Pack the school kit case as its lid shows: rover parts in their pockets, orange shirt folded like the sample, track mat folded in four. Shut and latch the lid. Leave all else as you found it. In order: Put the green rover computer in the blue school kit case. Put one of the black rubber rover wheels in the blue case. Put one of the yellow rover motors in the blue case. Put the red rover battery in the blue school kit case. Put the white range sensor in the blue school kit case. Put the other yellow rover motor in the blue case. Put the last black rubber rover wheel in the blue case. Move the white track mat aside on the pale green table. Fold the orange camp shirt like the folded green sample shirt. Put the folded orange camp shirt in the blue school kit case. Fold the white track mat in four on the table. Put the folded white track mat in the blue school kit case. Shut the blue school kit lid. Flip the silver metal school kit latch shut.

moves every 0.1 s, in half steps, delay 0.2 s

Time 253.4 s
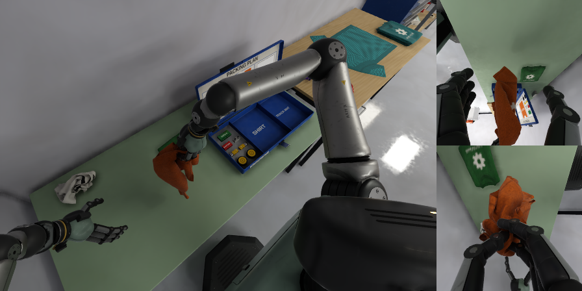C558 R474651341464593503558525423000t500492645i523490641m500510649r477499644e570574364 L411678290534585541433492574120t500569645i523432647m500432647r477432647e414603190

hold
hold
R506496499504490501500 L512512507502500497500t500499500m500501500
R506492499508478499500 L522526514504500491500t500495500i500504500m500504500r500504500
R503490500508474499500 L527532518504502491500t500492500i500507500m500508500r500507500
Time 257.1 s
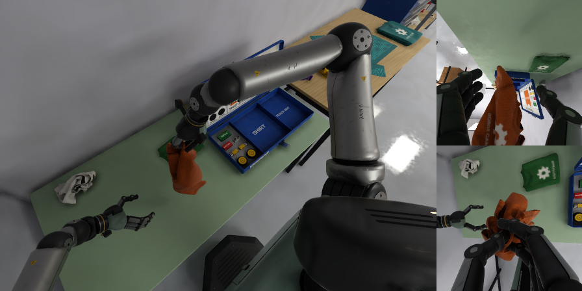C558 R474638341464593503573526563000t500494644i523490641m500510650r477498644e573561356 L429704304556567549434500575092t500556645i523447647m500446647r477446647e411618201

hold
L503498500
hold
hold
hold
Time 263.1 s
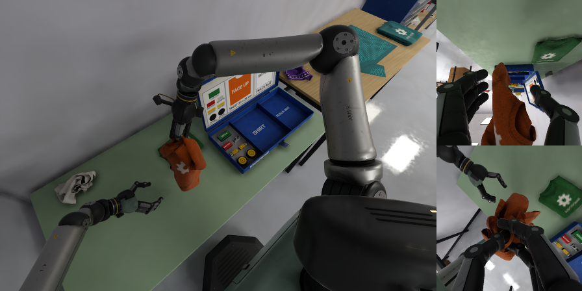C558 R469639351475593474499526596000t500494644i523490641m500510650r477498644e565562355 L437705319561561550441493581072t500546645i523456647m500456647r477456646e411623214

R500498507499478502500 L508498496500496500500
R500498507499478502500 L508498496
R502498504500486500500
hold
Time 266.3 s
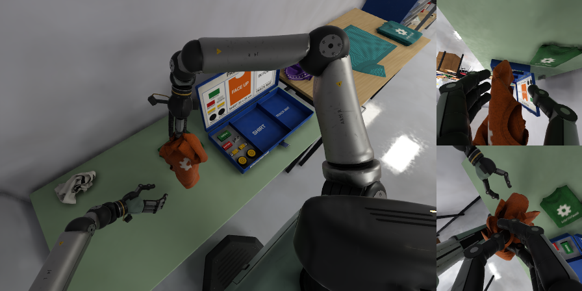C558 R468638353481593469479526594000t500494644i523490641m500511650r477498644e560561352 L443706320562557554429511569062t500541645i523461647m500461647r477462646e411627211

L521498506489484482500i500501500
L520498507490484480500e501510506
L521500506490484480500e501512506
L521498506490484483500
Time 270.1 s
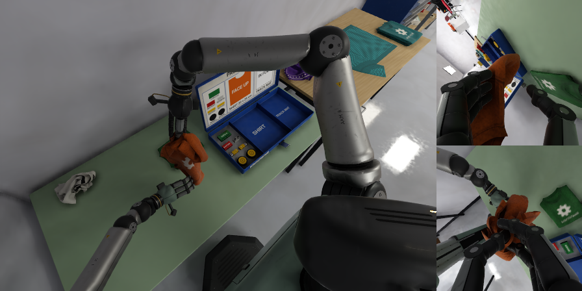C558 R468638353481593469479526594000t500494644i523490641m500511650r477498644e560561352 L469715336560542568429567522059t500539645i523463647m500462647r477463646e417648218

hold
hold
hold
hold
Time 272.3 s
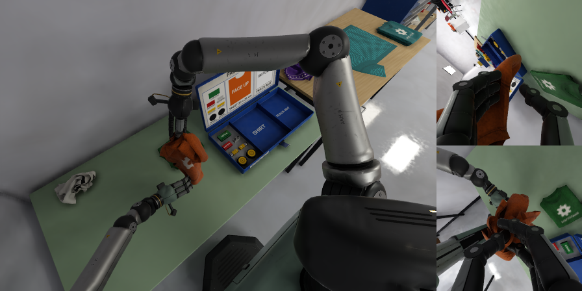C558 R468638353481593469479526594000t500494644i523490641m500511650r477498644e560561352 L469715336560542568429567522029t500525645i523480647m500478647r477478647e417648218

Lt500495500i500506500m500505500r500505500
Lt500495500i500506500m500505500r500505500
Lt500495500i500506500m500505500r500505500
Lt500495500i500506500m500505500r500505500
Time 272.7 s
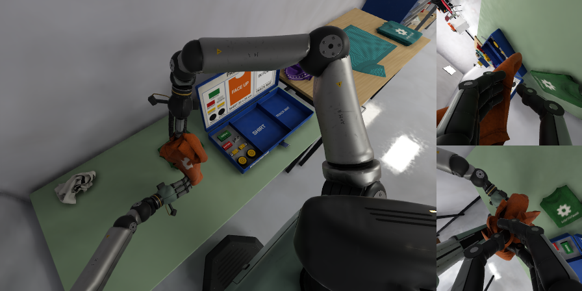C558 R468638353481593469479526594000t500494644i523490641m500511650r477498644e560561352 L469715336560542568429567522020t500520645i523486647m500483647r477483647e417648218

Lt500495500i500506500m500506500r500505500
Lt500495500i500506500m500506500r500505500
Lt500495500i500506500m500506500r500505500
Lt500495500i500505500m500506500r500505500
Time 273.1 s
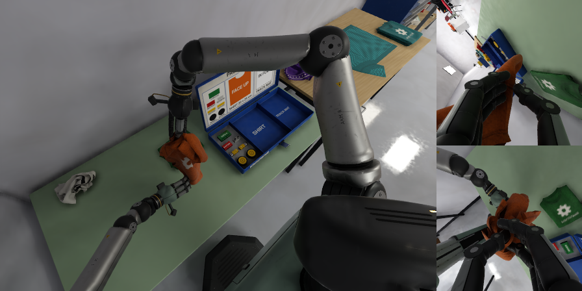C558 R468638353481593469479526594000t500494644i523490641m500511650r477498644e560561352 L469715336560542568429567522006t500514645i523494647m500490647r477490647e417648218

Lt500495500i500504499m500506500r500505500
Lt500495500i500502499m500506499r500506500
Lt500494500m500505499r500505500
Lt500493499
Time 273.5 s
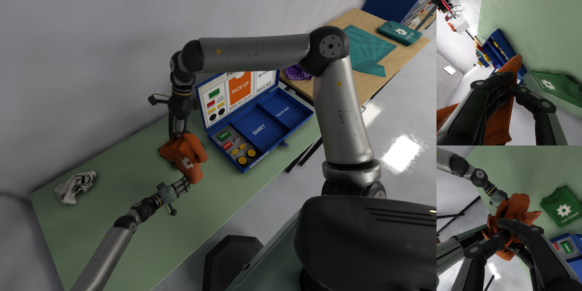C558 R468638353481593469479526594000t500494644i523490641m500511650r477498644e560561352 L469715336560542568429567522000t500510646i523500647m500495648r477495647e417648218

Lt500496498m500504498
Lt500490495i500504498m500509496r500505498
Lt500482490i500508496m500514493r500509495
Lt500475485i500512494m500519491r500512493
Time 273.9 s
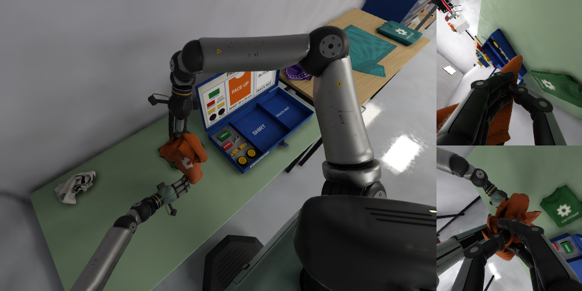C558 R468638353481593469479526594000t500494644i523490641m500511650r477498644e560561352 L469715336560542568429567522000t500508646i523500646m500494649r477500647e417648218

Lt500476485
hold
Lt500480487i500502499m500522490r500502500
hold
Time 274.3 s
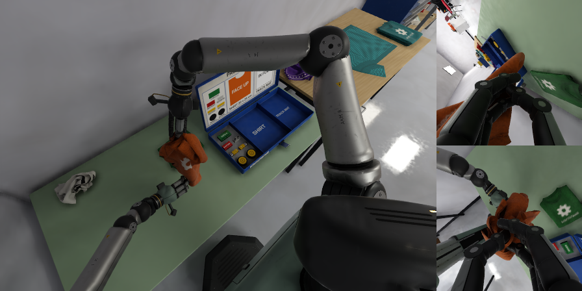C558 R468638353481593469479526594000t500494644i523490641m500511650r477498644e560561352 L469715336560542568429567522000t500502643i523511641m500491649r477511640e417648218

hold
hold
hold
hold
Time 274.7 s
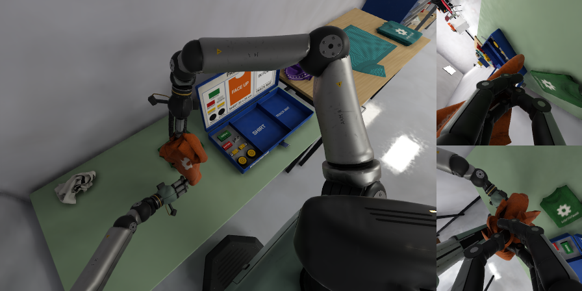C558 R468638353481593469479526594000t500494644i523490641m500511650r477498644e560561352 L469715336560542568429567522000t500501643i523512640m500491649r477512641e417648218

hold
hold
hold
hold
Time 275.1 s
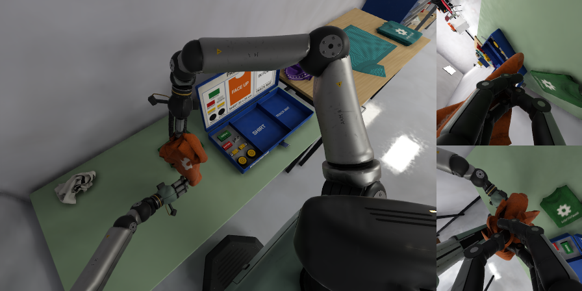C558 R468638353481593469479526594000t500494644i523490641m500511650r477498644e560561352 L469715336560542568429567522000t500501643i523512640m500491649r477512641e417648218

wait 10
L491490488
L480482477
L472480474
L475480473
L477480475e492478481
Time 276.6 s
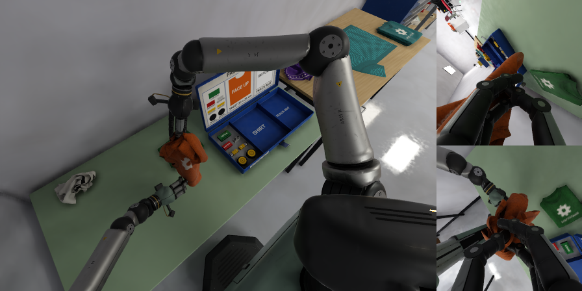C558 R468638353481593469479527594000t500494644i523490641m500511650r477498644e560561352 L466712333560542568429567522000t500501643i523512640m500491649r477512641e416645214

L477480475
L475478476
L478482476t500505502i500484506m500505497r500484506
L488488486
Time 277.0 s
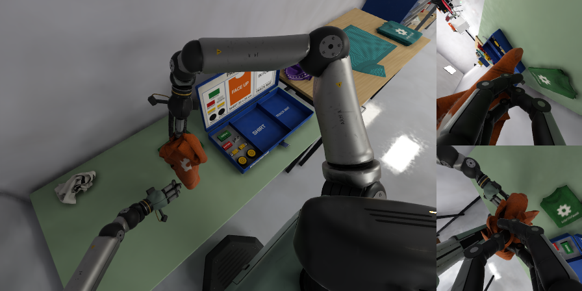C558 R468638353481593469479527594000t500494644i523490641m500511650r477498644e560561352 L459708328560542568429567522000t500501643i523512640m500491649r477512641e414641208

L496494495
Lt500498499i500496501m500506497r500496501
Lt500489495i500503499m500510496r500503498
Lt500486493i500506497m500511495r500506497
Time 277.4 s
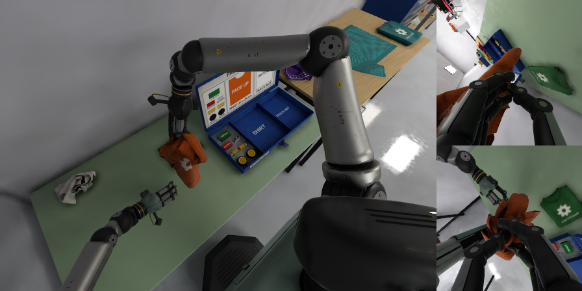C558 R468638353481593469479526594000t500494644i523490641m500511650r477498644e560561352 L457706325560542568429567522000t500506645i523498646m500492648r477498646e414640206

Li500505498
Lt500492496i500501500m500511496r500501500
Lt500494497m500511496
Lt500496498i500498501m500510496r500498501
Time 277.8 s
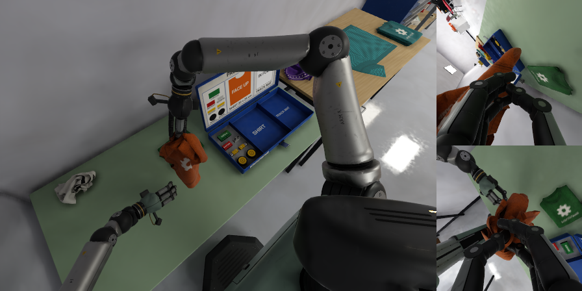C558 R468638353481593469479526594000t500494644i523490641m500511650r477498644e560561352 L456706325560542568429567522000t500502643i523502644m500490649r477502644e414640206

Lt500497499i500497501m500509496r500497501
hold
Lt500495498i500499500m500510496r500499500
Lt500495497
Lt500494496i500501499
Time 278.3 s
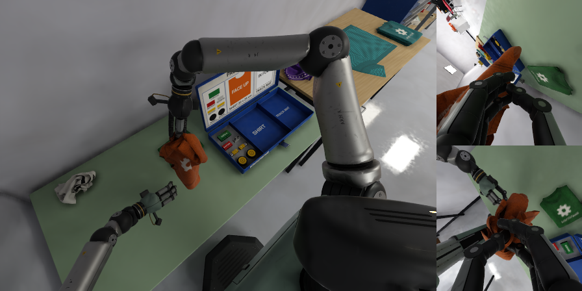C558 R468638353481593469479526594000t500494644i523490641m500511650r477498644e560561352 L456706325560542568429567522000t500503644i523499645m500491648r477500645e414640206

Lt500493496i500501499m500511496r500501499
Lt500489495i500503499m500513495r500503499
Lt500486493i500504498m500515494r500505498
Lt500489494i500503499m500514494r500503499
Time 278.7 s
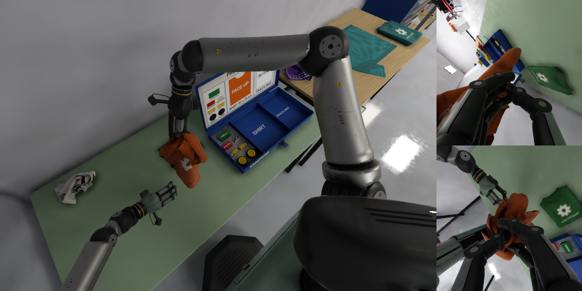C558 R468638353481593469479526594000t500494644i523490641m500511650r477498644e560561352 L457706325560542568429567522000t500501643i523503643m500490649r477503643e414640206

Lt500497498i500498501m500510496r500497501
Lt500499499i500496502m500509496r500495502
Lt500497499m500510496r500497502
Lt500491495i500501499m500513495r500502499
Lt500490495
Lt500492496i500501499m500512495r500501499
Lt500491496i500501500m500513495r500501500
hold
Lt500493496m500512495r500500501
Lt500499499i500497501m500509496r500497501
Lt500501500i500496502m500508497r500496502
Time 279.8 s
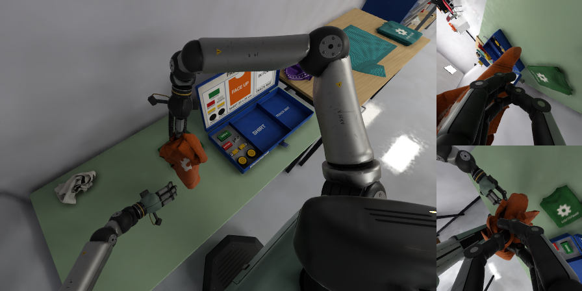C558 R468638353481593469479526594000t500494644i523490641m500511650r477498644e560561352 L456706325560542568429567522000t500503644i523499645m500490649r477500645e414640206

Lt500496498i500498501m500510496r500498500
Lt500490495i500502499m500512495r500502499
Lm500512495r500503498
Li500503499
Lt500493496i500501500r500501500
Lm500512495
Lt500494497i500499500r500499500
Lt500495497m500511495r500499500
Lt500494497
Lt500491496i500501500m500513495r500501500
Lt500489494i500502499m500514494r500502499
Lt500491495
Lt500495498i500499501m500512496r500499501
Lt500494497i500499501m500513495r500499501
Lt500495498i500498501m500512496r500498501
Lt500499499i500497501m500509496r500497501
Li500497501
Lt500497498i500499500m500510496
Lt500490495i500503499m500513495r500503499
Lt500488494i500504498m500514494r500505498
Lt500490494m500513494r500504498
L503500500501500498500t500495496i500498500m500510495r500498500
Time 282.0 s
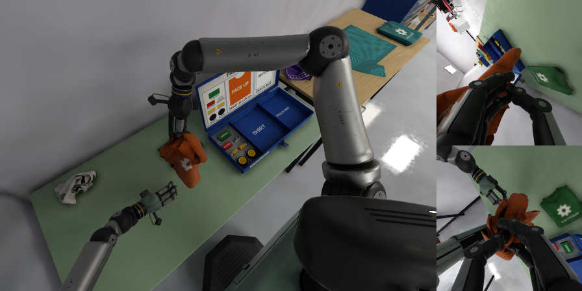C558 R468638353481593469479526594000t500494644i523490641m500511650r477498644e560561352 L456706325560542568429567522000t500502643i523501645m500490649r477501645e414640206

L503502500504502495500t500514502i500482504m500494499r500483504
L503502500506502495500t500531503i500468504m500476499r500468504
L502504501509504494500t500535503i500466502m500470499r500467502
L503504500508504493500t500527501r500477500
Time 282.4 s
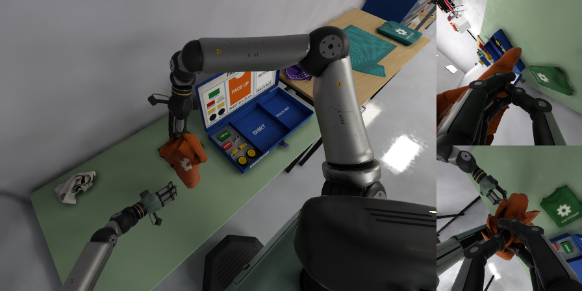C558 R468638353481593469479526594000t500494644i523490641m500511650r477498644e560561352 L457707325562540568430568523000t500503642i523498645m500489648r477498645e414640206

L503504502508504493500t500519499i500483499r500483499
L503504502508504493500t500511499m500495499
L503504500508504493500
L500502500508502496500i500498500r500497500
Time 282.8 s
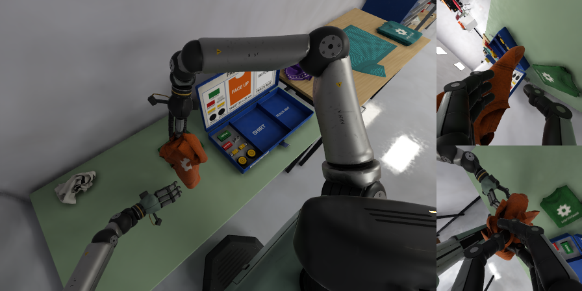C558 R468638353481593469479526594000t500494644i523490641m500511650r477498644e560561352 L457708326566532568435570530060t500538645i523462647m500460647r477463647e415644207

L503504500508502496500
L504504501508504493500
L504504501508504493500
L502504501508504493500
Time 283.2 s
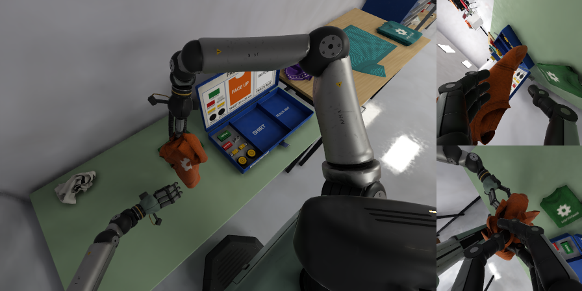C558 R468638353481593469479526594000t500494644i523490641m500511650r477498644e560561352 L456709326568526568438571535066t500542645i523459647m500459647r477459647e416646208

L502504501508504493500
L503504500508502493500
L503504500508502493500
L502504501508504493500
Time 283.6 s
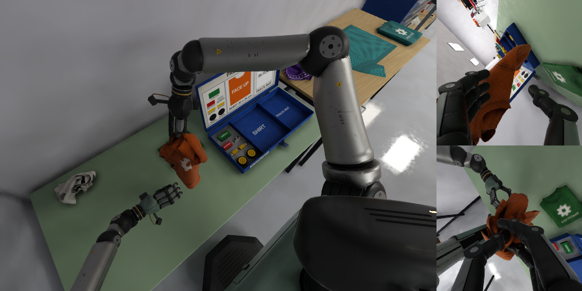C558 R468638353481593469479526594000t500494644i523490641m500511650r477498644e560561352 L457710326572517567444572541066t500542645i523459647m500459647r477459647e418651210

L502504501508504493500
L503504500509504494500
L503504500509504494500
L503504502508502493500
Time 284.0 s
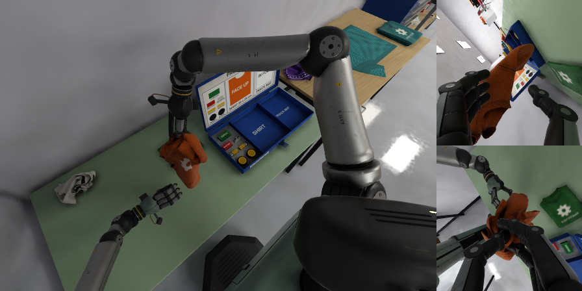C558 R468638353481593469479526594000t500494644i523490641m500511650r477498644e560561352 L456711326574509566449572547066t500542645i523459647m500459647r477459647e420654213

L502504501506502495500
L502502501508504493500
L502504501508504493500
L504504501505502496500
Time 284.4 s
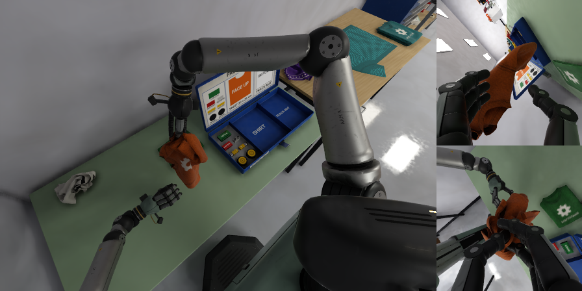C558 R468638353481593469479526594000t500494644i523490641m500511650r477498644e560561352 L457712327576503565453571552066t500542645i523459647m500459647r477459647e421657215

hold
hold
L506496499t500502500i500498500m500499500r500498500
L509496502t500505500i500495500m500495500r500495500
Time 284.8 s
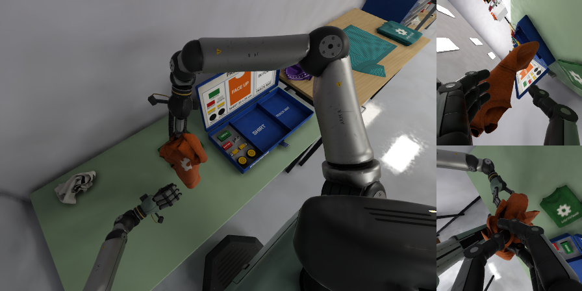C558 R468638353481593469479526594000t500494644i523490641m500511650r477498644e560561352 L457713327577498564456571555066t500542645i523459647m500459647r477459647e423660217

L510498503t500509500i500492500m500492500r500492500
L513498502t500511500i500490500m500489500r500490500
L513496502t500511500i500490500m500490500r500490500
L510496503
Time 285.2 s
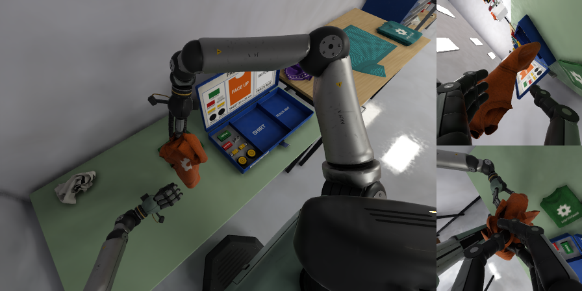C558 R468638353481593469479526594000t500494644i523490641m500511650r477498644e560561352 L458713328577498564456571555077t500548645i523453647m500453647r477453647e423660217

L510496503
L512496501
L512498501
L513498502
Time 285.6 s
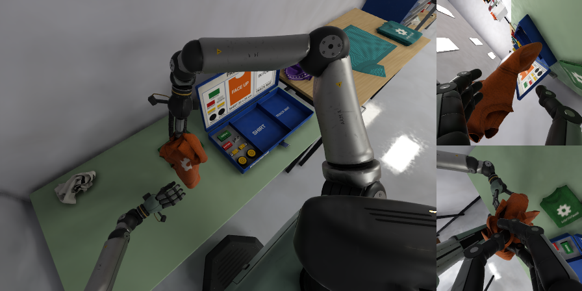C558 R468638353481593469479526594000t500494644i523490641m500511650r477498644e560561352 L460712328577498564456571555093t500556645i523445647m500445647r477445647e423660217

L517498508
L520498513
L524498515
L524500515
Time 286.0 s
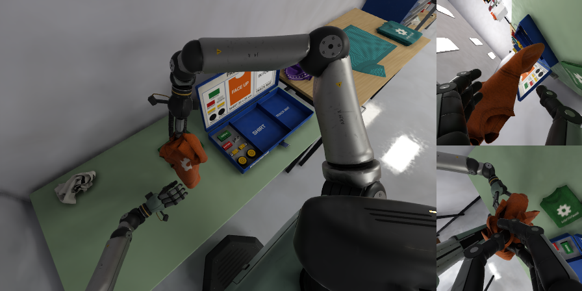C558 R468638353481593469479526594000t500494644i523490641m500511650r477498644e560561352 L463712330577498564456571555094t500557645i523445647m500445647r477445647e424661218

L524500515
L524498515
L524498515
L522500514
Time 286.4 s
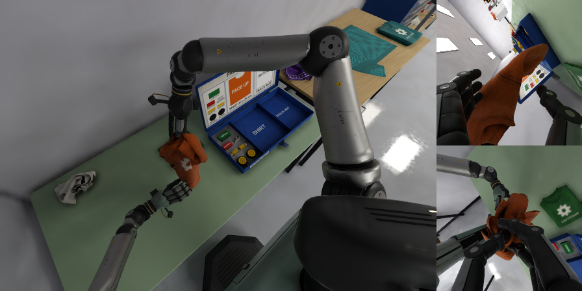C558 R468638353481593469479526594000t500494644i523490641m500511650r477498644e560561352 L468712333577498564456571555094t500557645i523445647m500445647r477445647e425662221

L523500513
L524498515
L524498515
L520500513
